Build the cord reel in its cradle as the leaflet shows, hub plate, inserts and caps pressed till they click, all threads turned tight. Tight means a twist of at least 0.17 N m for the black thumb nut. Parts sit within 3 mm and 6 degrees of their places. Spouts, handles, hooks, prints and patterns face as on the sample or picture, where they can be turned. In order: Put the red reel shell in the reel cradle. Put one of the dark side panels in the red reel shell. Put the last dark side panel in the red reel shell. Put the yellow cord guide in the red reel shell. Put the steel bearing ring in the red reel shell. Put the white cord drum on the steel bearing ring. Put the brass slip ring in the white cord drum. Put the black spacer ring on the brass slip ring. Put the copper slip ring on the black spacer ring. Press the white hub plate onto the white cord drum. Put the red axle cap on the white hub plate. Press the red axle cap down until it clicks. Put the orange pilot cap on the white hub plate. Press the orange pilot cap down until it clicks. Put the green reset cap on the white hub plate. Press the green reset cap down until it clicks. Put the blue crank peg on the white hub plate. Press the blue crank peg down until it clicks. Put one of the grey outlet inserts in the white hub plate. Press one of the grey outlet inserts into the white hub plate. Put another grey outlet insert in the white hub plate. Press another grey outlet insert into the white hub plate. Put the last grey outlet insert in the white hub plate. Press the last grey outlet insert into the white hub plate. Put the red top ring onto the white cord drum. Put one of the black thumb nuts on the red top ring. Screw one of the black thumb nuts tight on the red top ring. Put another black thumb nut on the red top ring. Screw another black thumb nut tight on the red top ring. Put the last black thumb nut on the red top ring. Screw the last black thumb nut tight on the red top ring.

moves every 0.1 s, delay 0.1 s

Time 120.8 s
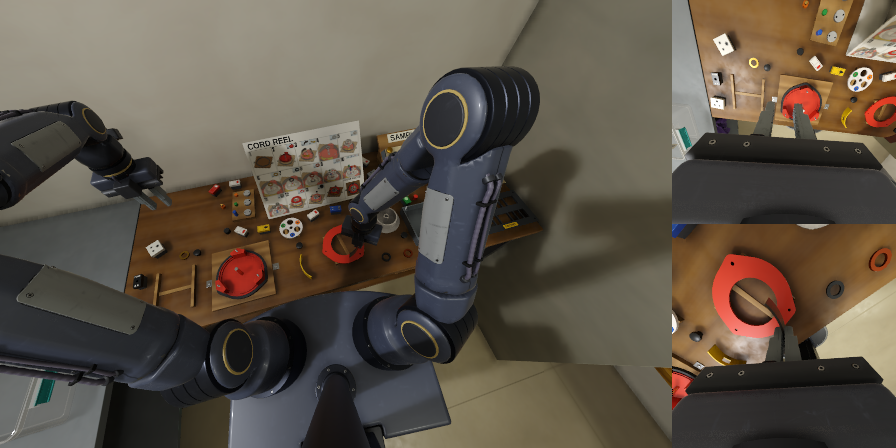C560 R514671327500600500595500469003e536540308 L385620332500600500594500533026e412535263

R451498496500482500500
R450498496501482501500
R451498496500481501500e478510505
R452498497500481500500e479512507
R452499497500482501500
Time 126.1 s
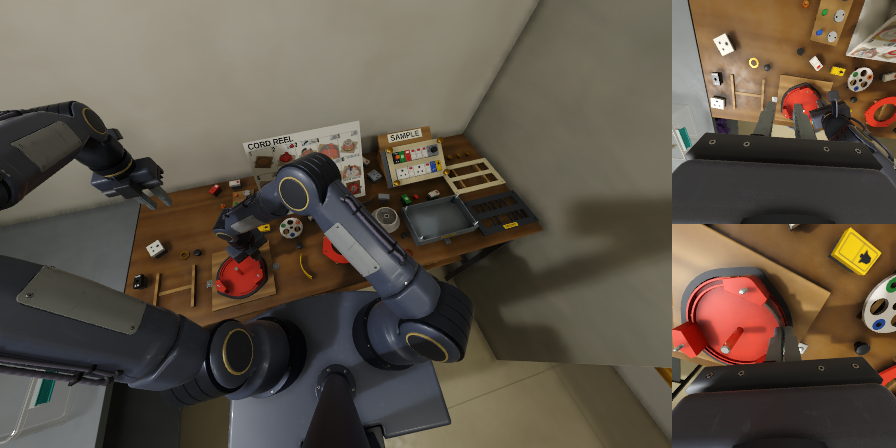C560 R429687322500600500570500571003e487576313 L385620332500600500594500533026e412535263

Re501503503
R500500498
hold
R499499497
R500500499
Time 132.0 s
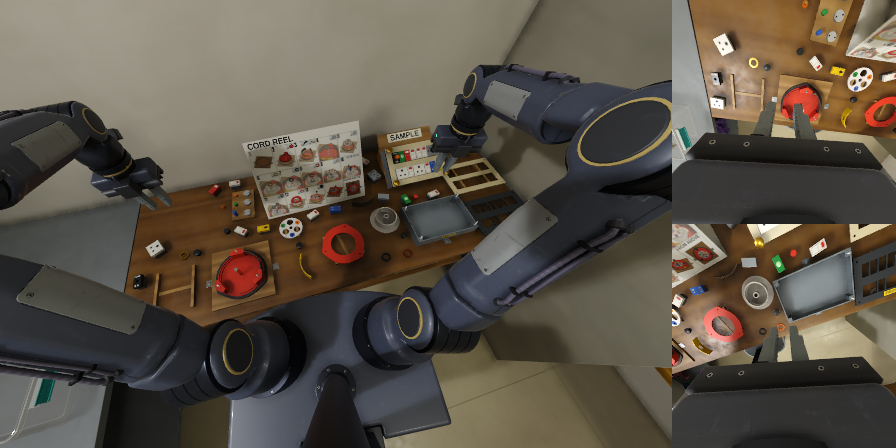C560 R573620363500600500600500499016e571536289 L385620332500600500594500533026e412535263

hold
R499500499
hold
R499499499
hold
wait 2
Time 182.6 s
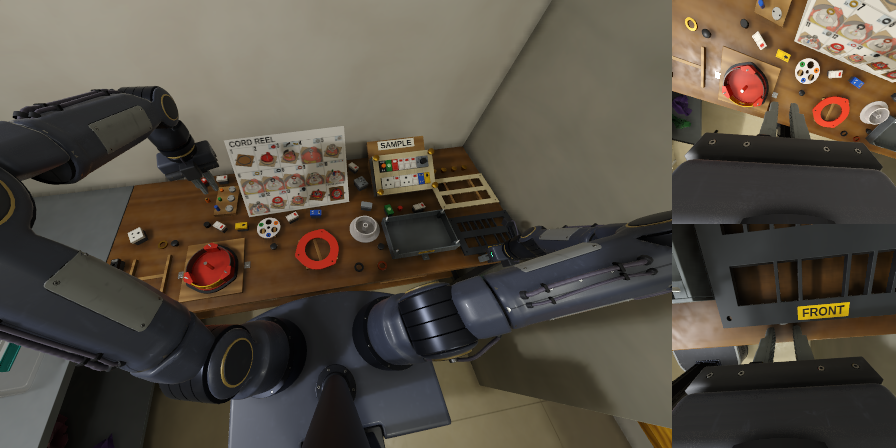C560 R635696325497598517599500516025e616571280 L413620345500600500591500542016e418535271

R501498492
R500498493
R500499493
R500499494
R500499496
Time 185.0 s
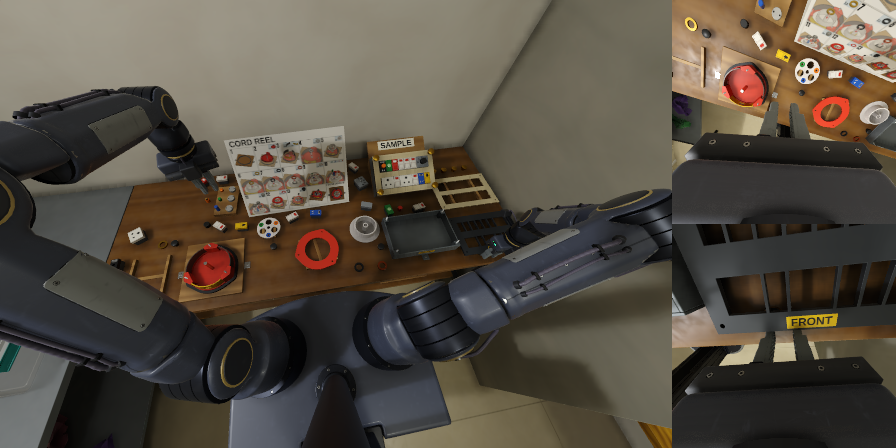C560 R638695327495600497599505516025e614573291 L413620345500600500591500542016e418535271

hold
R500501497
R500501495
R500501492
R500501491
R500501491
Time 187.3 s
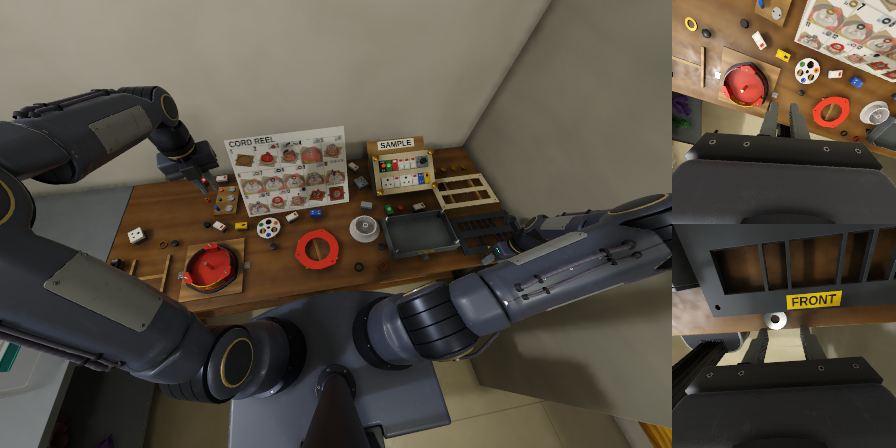C560 R638694322496600498599504516046e614571287 L413620345500600500591500542016e418535271

R494498507501500497500
R494499506
R494499505501500498500
R496499503
hold
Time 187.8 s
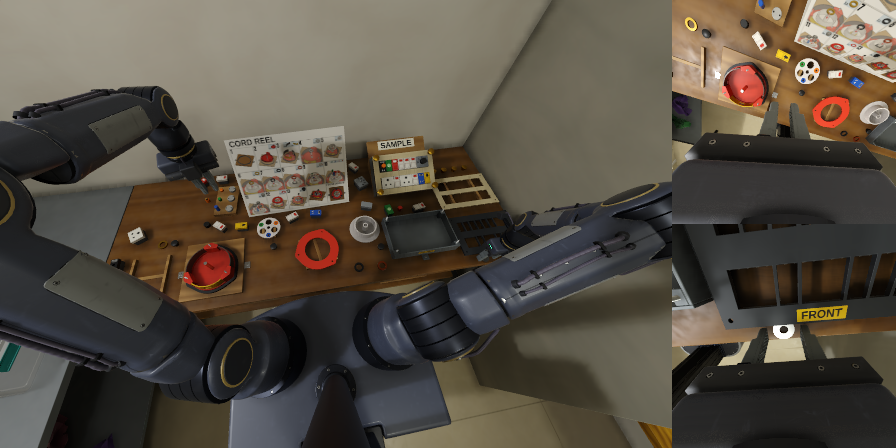C560 R635694326500600500599500516046e612569290 L413620345500600500591500542016e418535271

R500501499
R499504499
R499505499
R500503499
R500501499
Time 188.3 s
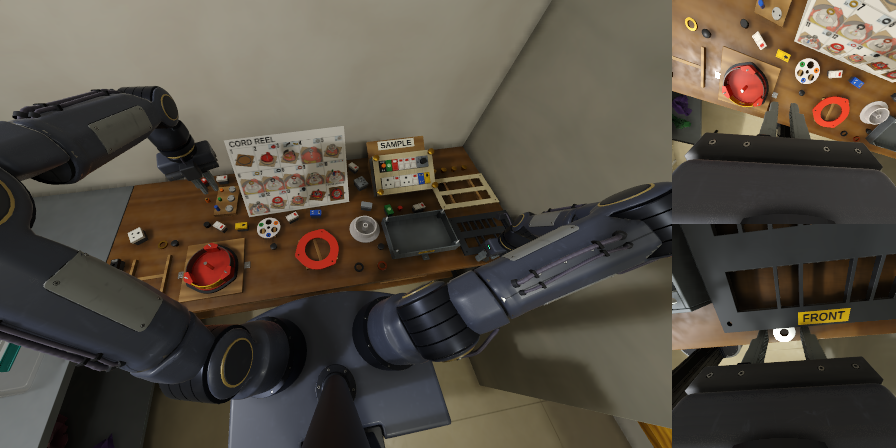C560 R635696326500600500599500516046e612570291 L413620345500600500591500542016e418535271

R499500499
R499500499500500500480
hold
hold
hold
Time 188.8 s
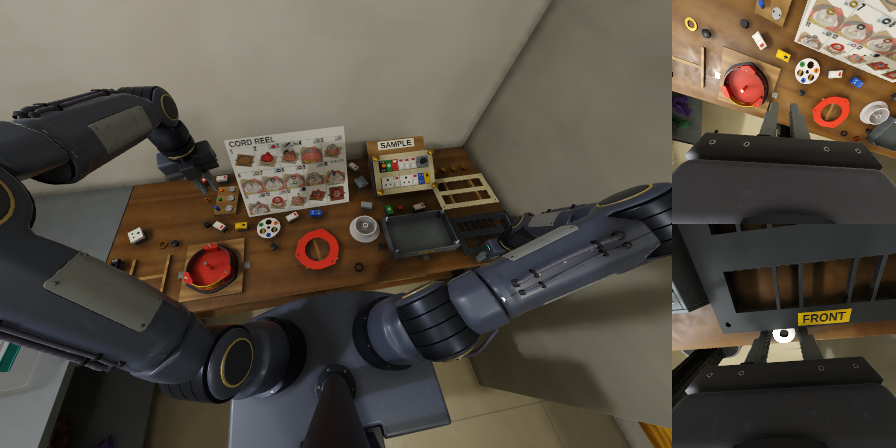C560 R635696326500600500599500516033e612571291 L413620345500600500591500542016e418535271

hold
hold
R499499499500500500494
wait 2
R500498496
R500496494
R500492494
R500488496
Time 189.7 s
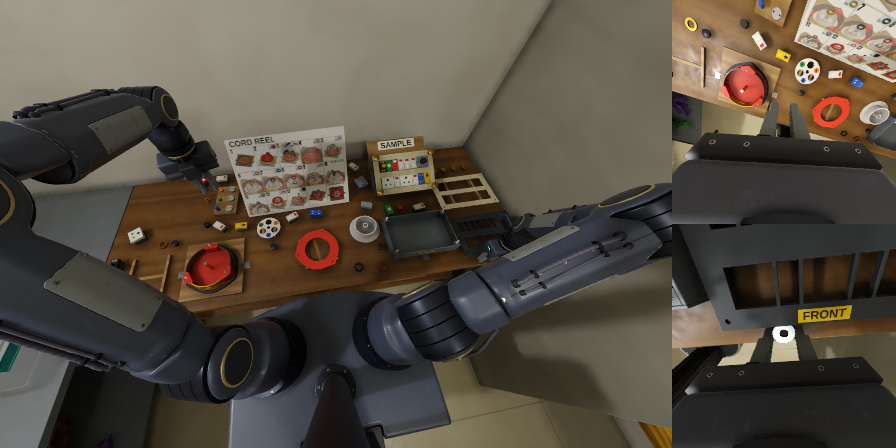C560 R635696325500600500599500516031e612570290 L413620345500600500591500542016e418535271

R500485498
R499481498
R500475499
R499469499
R499467499
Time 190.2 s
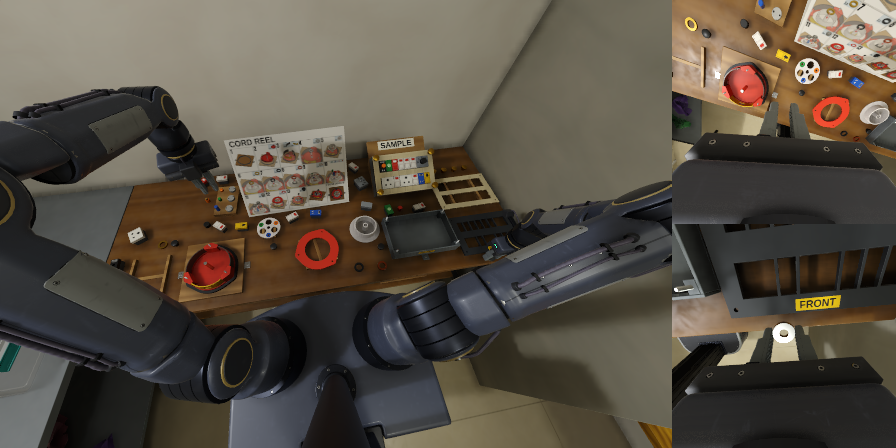C560 R636687324500600500599500516031e609564287 L413620345500600500591500542016e418535271

R499469499
R499476499
R499485499
R500493499
hold
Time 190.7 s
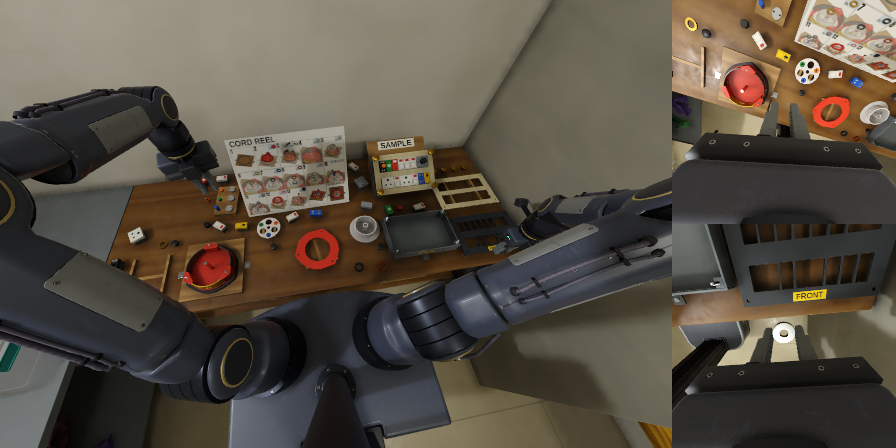C560 R636673324500600500599500516031e604555283 L413620345500600500591500542016e418535271

hold
hold
B502504500
B506515500
B512530500
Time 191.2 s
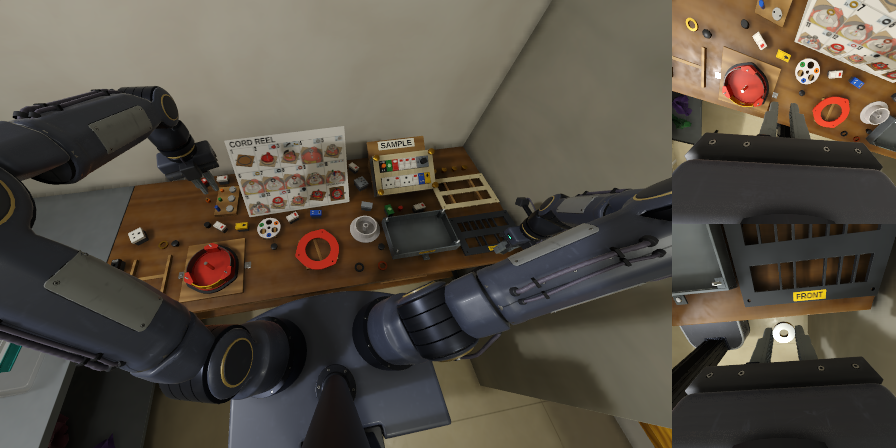C560 R635673324500600500599500516031e603555283 L413620345500600500591500542016e417535271

B517541500
B518545500
B517542500
B512531500
B506515500
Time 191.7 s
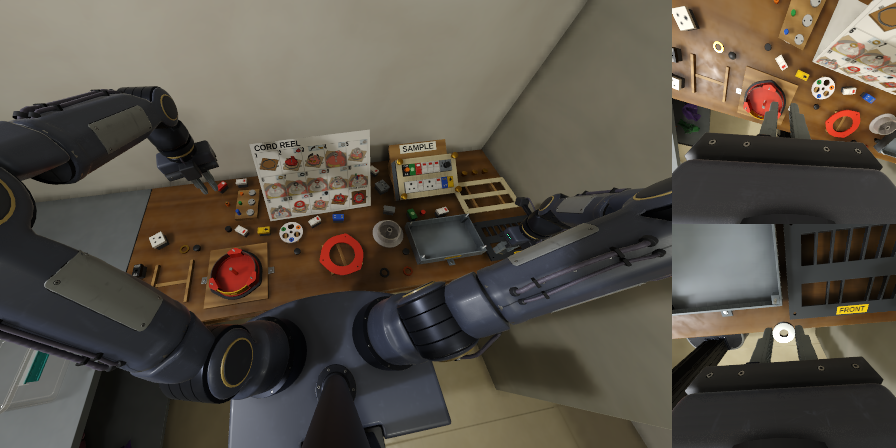C560 R636672324500600500599500516031e607555282 L413621345500600500591500542016e421535270

hold
hold
hold
hold
hold
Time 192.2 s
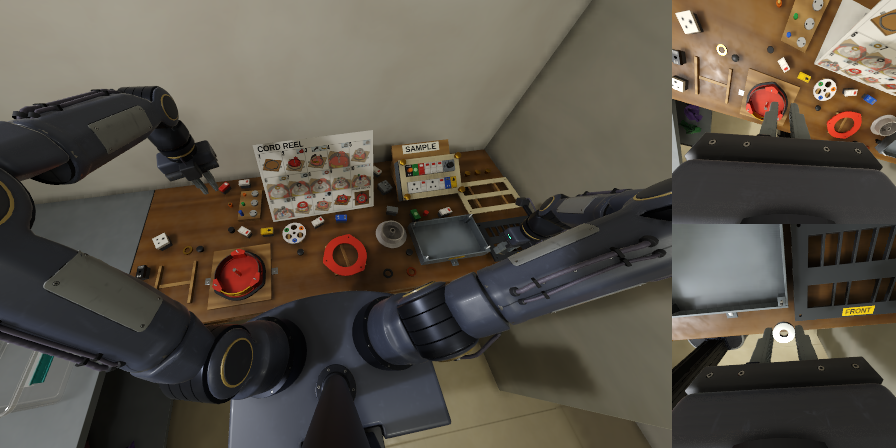C560 R636673324500600500599500516031e603555283 L413620345500600500591500542016e417535271

hold
hold
R500493499
R499487499
R498485499
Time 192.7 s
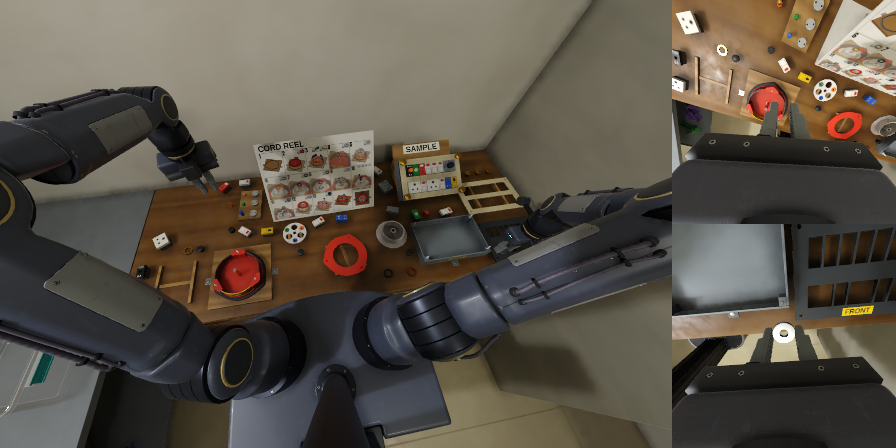C560 R636671324500600500599500516031e603554283 L413620345500600500591500542016e417535271

R494488499
R485492498
R474497497
R462499497
R451500496
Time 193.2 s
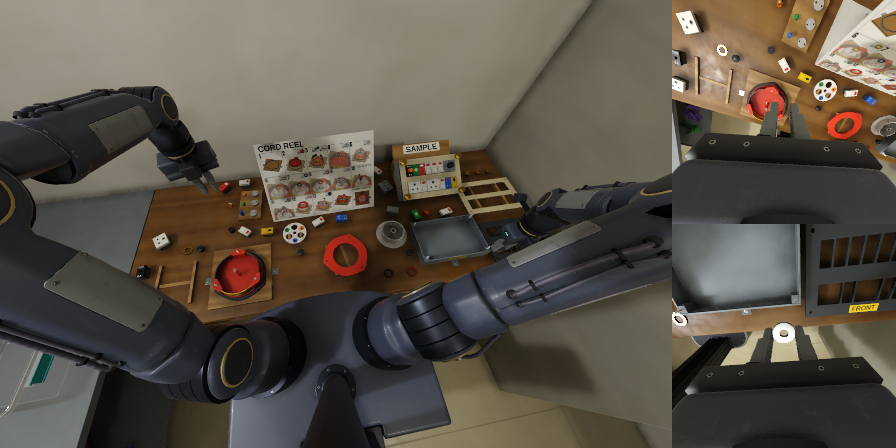C560 R627667323500600500599500516031e599549281 L413620345500600500591500542016e418535271

R446500495
R444500495
R445500495
R447500496
R446500496
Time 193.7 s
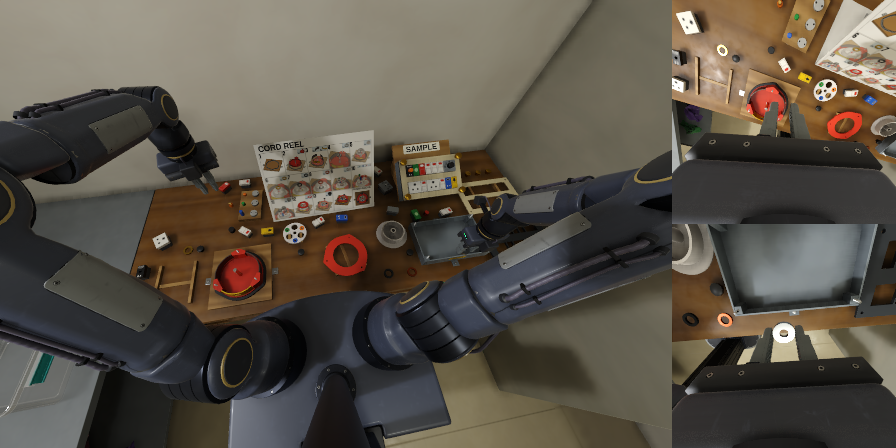C560 R598667321500600500599500516031e589542282 L413620345500600500591500542016e418535271

R446500495
R446500495
R446500495
R445500496e492500514
R446500496e492502518
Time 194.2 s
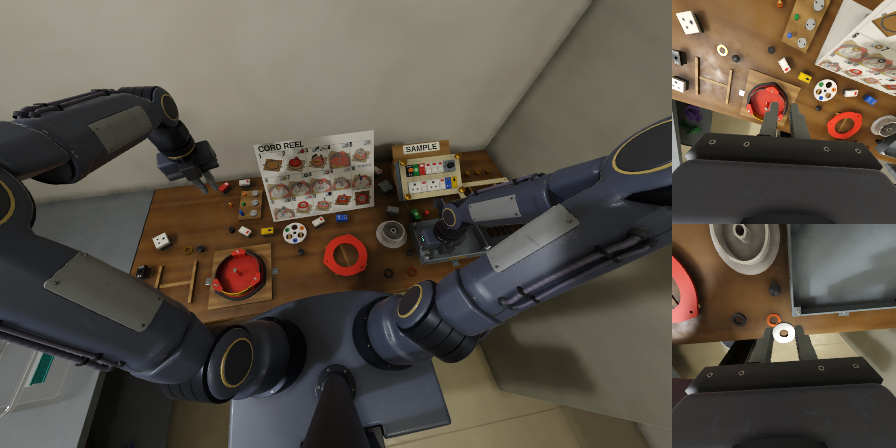C560 R569667319501600500599500517031e582539285 L413620345500600500591500542016e418535271

R447500496e489503522
R444501495
R444501495
R446500495
R446500495
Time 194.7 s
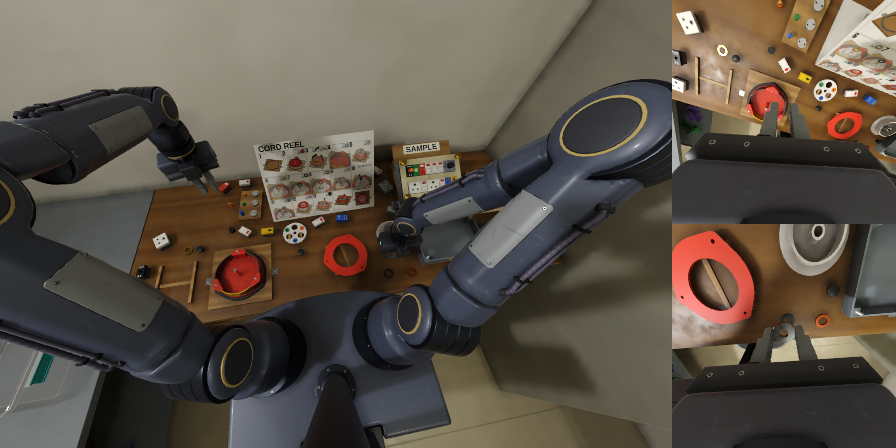C560 R539668317501600500599500517031e574540298 L413620345500600500591500542016e418535271

R446501496
R446501496
R445500496
R446500495e463510520
R446500495
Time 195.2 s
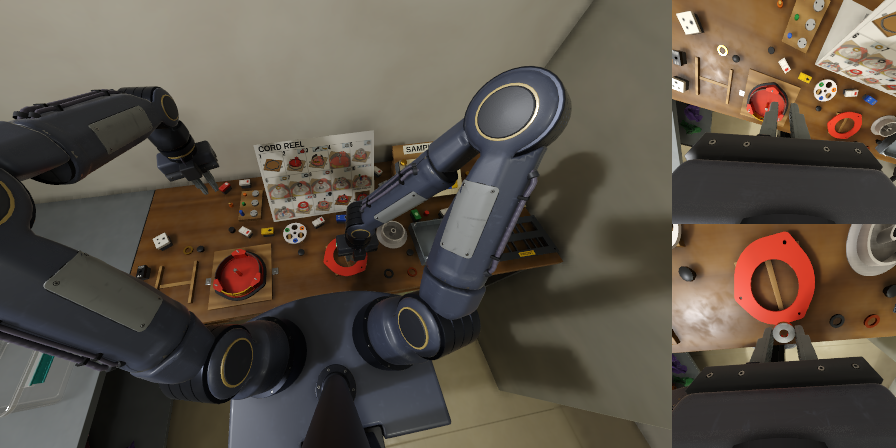C560 R510668315501600500599499516031e554544312 L413620344500600500591500542016e418535271

R446500496
R446500496
R445500496
R448500496e463515508
R447500495
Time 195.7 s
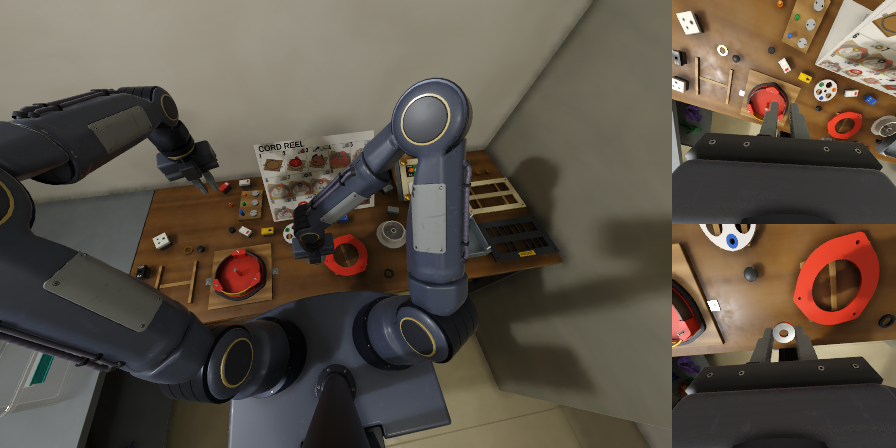C560 R480669313501600500599499516031e532550319 L413620344500600500591500542016e418535271

R447500496
R447500496
R447500496
R447500495e464521498
R448500495e465523497
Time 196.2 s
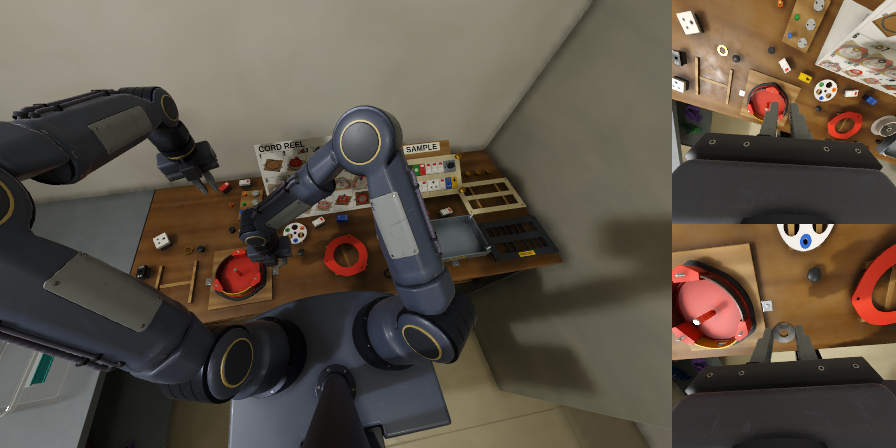C560 R450669311501600500599499516031e511559320 L413620344500600500591500542016e418535271

R447500496e464524493
R447500496
R451500496
R457501497
R471506498
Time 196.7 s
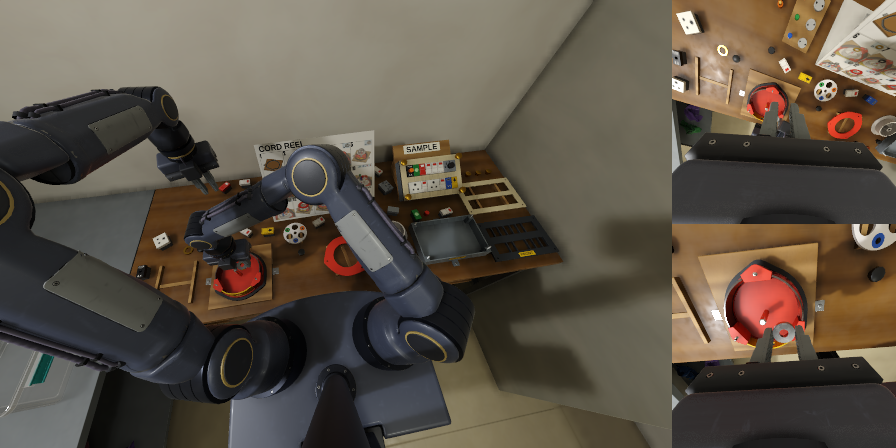C560 R422670309501600500599499516031e492572315 L414620344500600500591500542016e419535271

R483510499
R494510499
R499508499
R501505500
R501504500
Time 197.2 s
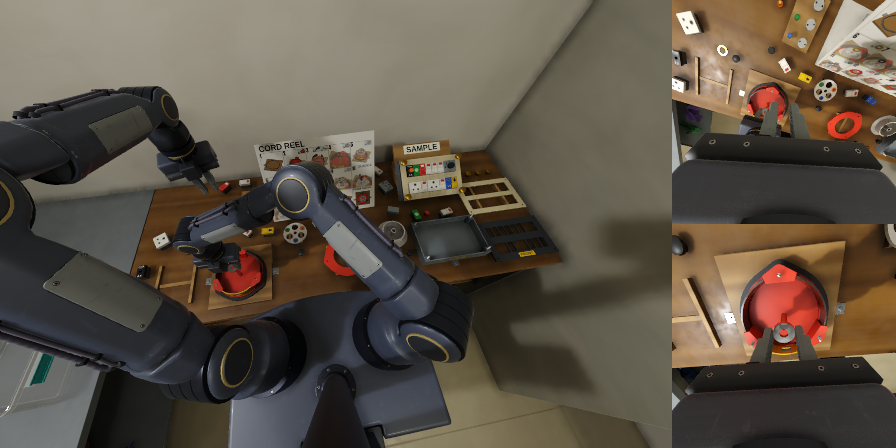C560 R415675308500600500599500516031e484579312 L414620344500600500591500542016e419535271

hold
R502501499
hold
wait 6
R502499499
hold
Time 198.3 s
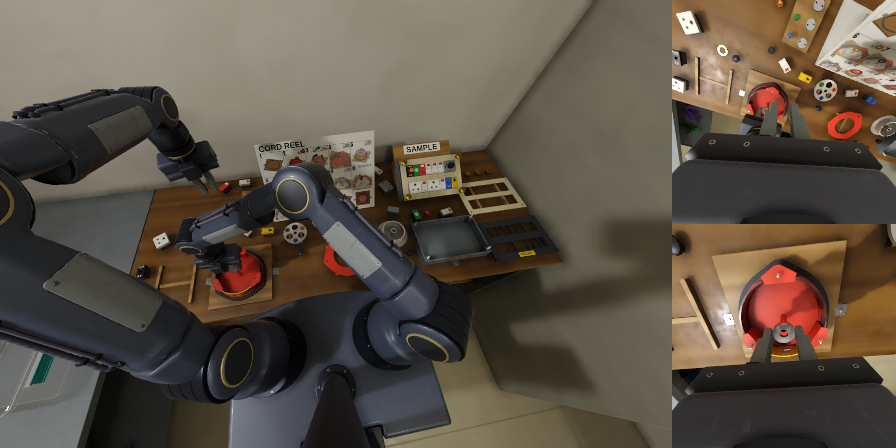C560 R415676308500600500599500516031e484579312 L414620344500600500591500542016e419535271

hold
hold
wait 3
R500501499
R499502498
R500503498
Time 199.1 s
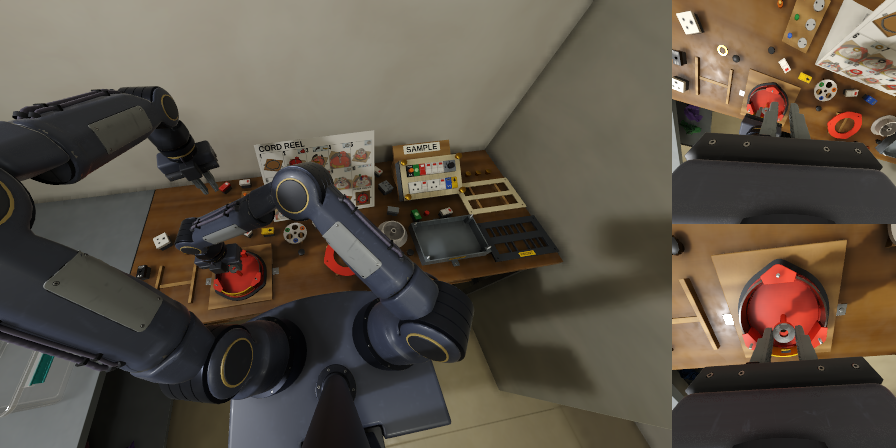C560 R415676308500600500599500516031e484580312 L414620344500600500591500542016e419535271

R501502499
R501502500
R501502500
R501501499
R501501499
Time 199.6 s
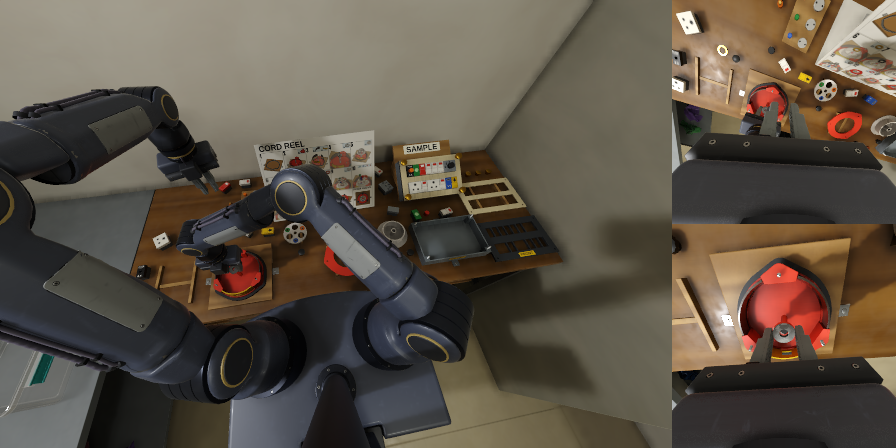C560 R415678308500600500599500516031e483581312 L414620344500600500591500542016e419535271

R501502499
R501504499
R501506499
R501508500
R501512500e498511504
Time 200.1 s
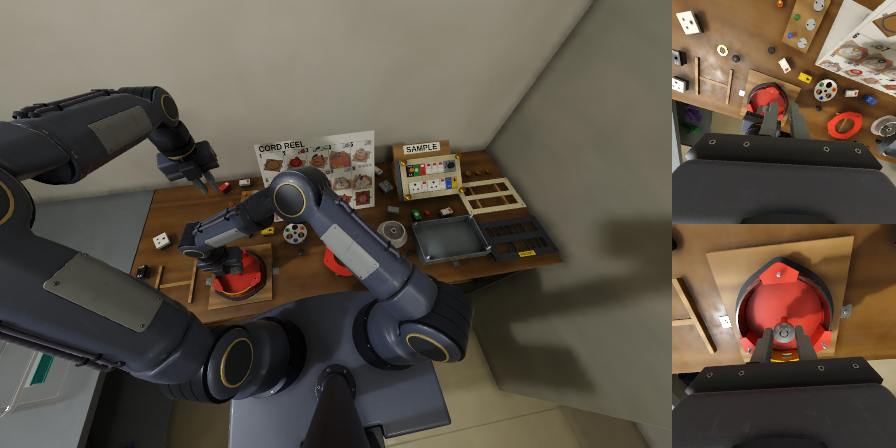C560 R415681308500600500599500516031e483582312 L414620344500600500591500542016e419535271

R501516499
R501517499
R501516499
R501512499
R502509499
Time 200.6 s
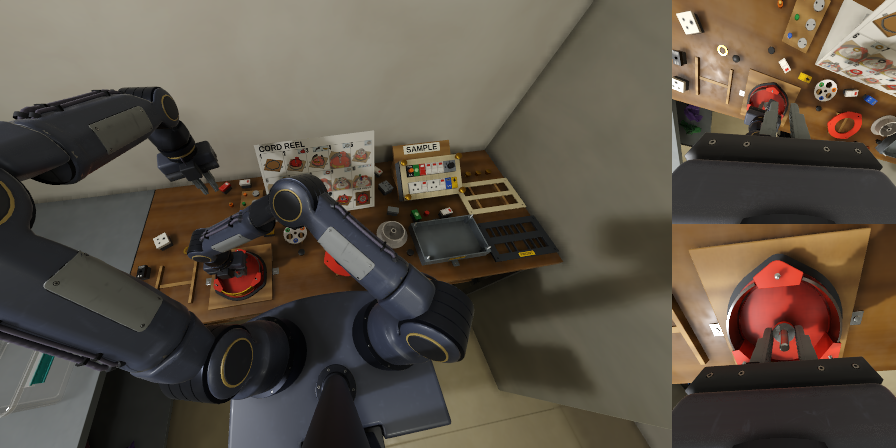C560 R415689308500600500599500516031e481588313 L414621344500600500591500542016e419535271

R501505499
R501504499
hold
hold
R501499500500500500510
R501499500500500500509
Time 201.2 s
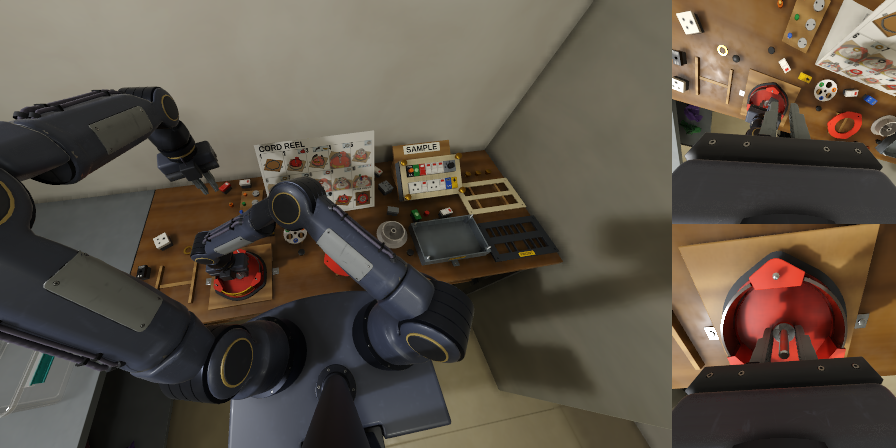C560 R415692308500600500599500516031e480590312 L414620344500600500591500542016e419535271

hold
hold
hold
hold
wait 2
R501493499
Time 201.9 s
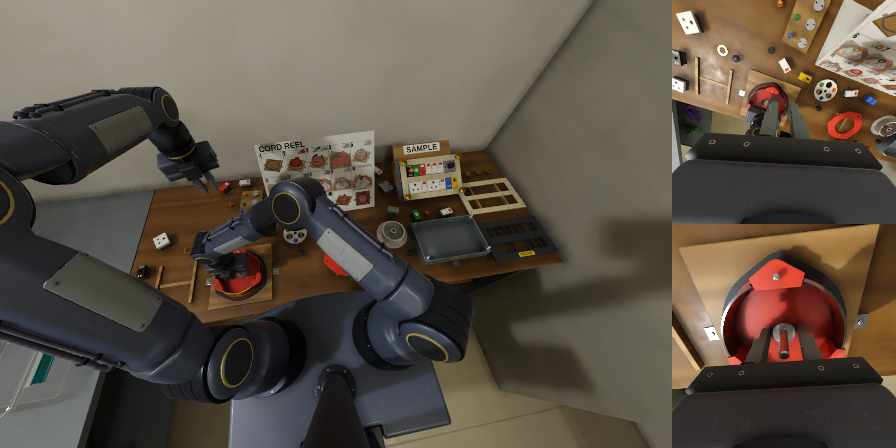C560 R415692308500600500599500516040e480590313 L414620344500600500591500542016e419535271

R501485499
R501472499
R502461499
R507457501
R516460503e520473506
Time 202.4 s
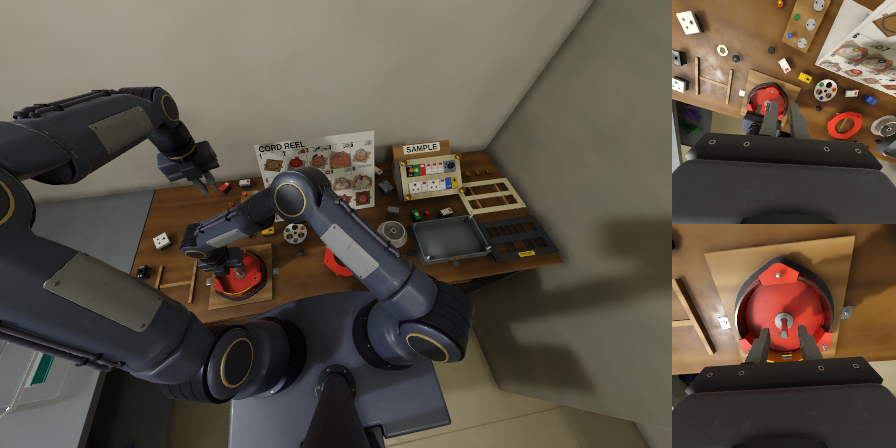C560 R416679308500600500599500516040e483582312 L414621344500600500591500542016e419535271

R530470506500501500500e528473512
R543478510e536471515
R550484511500501500500e540472514
R551486511500502500500
R553485512
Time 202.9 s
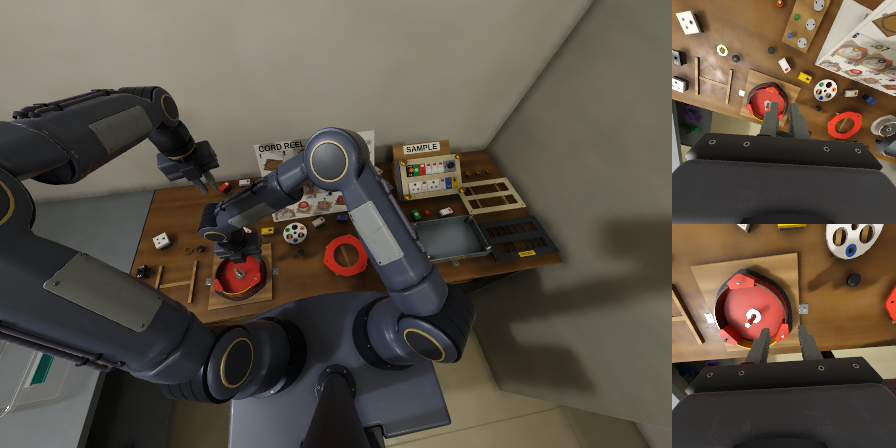C560 R435665313499600500599500515040e499566318 L414620344500600500591500542016e418535271

R552485512500502499500 L502499499
R552486512 L507501499500499500500
R552486512e547482503 L514504500500498500500
R553485511499501500500e549483501 L527509500500496500500
R552485511499502500500e548483496 L538513501500494500500
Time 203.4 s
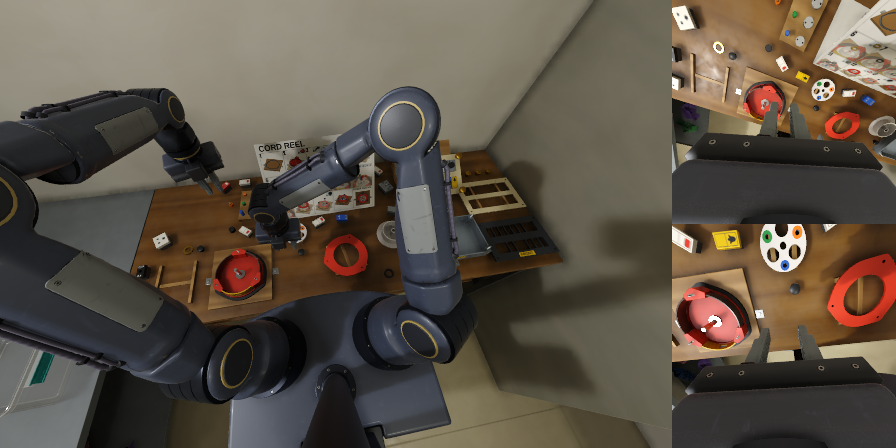C560 R463657320500600500599500512040e524553320 L417622345500600500590500544016e419535271

R553485512e547484491 L547515501500493500500
R551486511500501499500e545486487 L550516501501492500500
R552485512500502499500e546487482 L552518501501492500500
R551486511e543488479 L551518501500492500522
R550486511500501500500e540489476 L551518501500492500500
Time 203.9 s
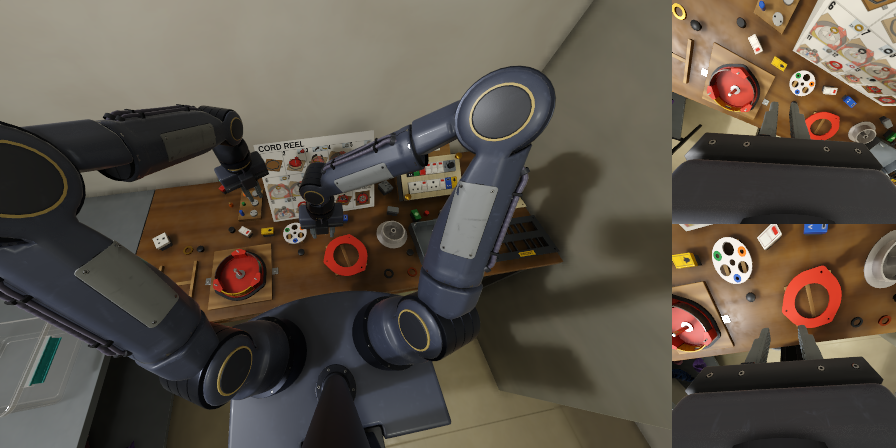C560 R491649327500600499600500509040e550544314 L443631346500600500583500556016e426535277

R551485512e538489471 L552518501500492500500
R551486511500501499500e532491469 L550517502500492500500
R551486511500502499500e527491468 L550518502500492499500
R551485511e522492467 L551518501501492499500
R550485511500502499500 L551517501501492500500
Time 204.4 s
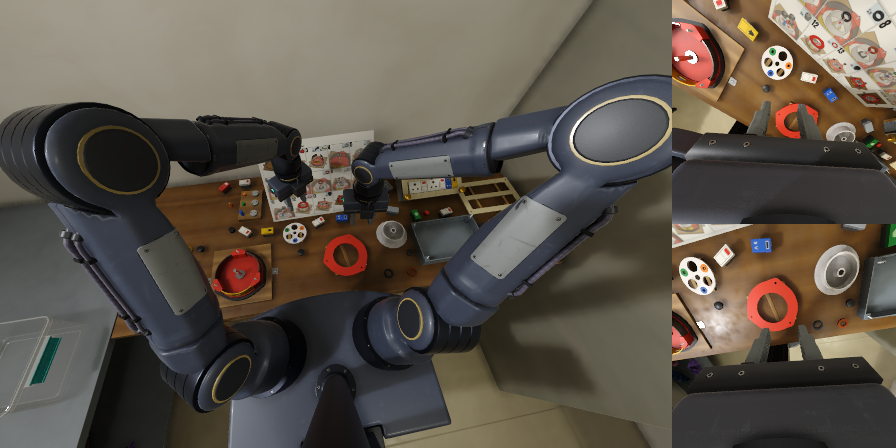C560 R519642333500600499600501507040e569538297 L471642347500600499573501569038e440538288

R550486512 L550518501500492500500
R551485512501501500500 L551518501500491499500
R551485512501501500500 L550518501500492499500
R550485511500501499500 L550517501501492499500
R549486511500501499500 L550518501501492500500
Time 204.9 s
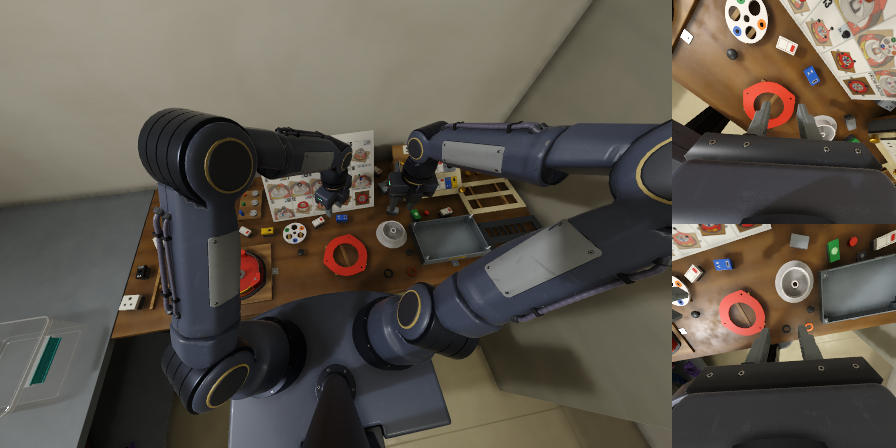C560 R547634340499600500600501504040e575535280 L499652348500600499561501579038e460545297

R550485511500502499500 L550518501500492500500
R551485511 L550518501500492499500
R549486511500501500500 L549517502501492499500
R549485511500501500500 L549518501501492500500
R549485511500502499500 L549518501500492500500
